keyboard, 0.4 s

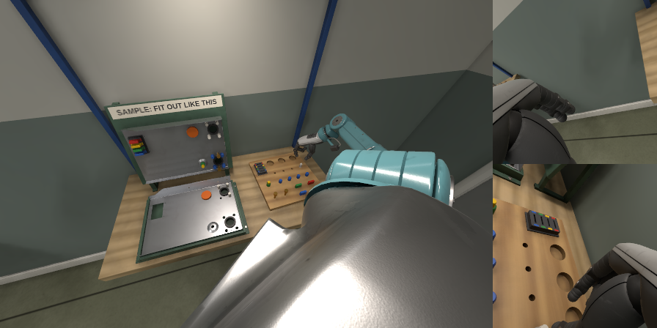R 266 543 575, 0 100 0, -89 0 45, 17, tips 15 25 125, 15 69 125, 7 44 74. L -447 379 -98, 0 100 0, 76 0 -65, 96, tips 15 12 123, 21 -106 124, 4 -106 125. Base. Head -50 46. Camera 634, 0 72 69, 100 0 0

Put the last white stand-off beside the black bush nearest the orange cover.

R> d8 f22 w3 e2
